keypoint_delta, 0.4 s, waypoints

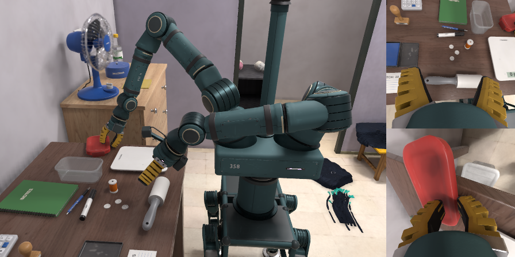R -363 664 1138, -45 86 -25, 84 50 20, 25. L -121 513 724, -63 77 15, 23 0 97, 80. Camera 691, 0 46 89, 100 -1 0

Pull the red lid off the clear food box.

R502507502505503500498498497 L499500500499500495501501504
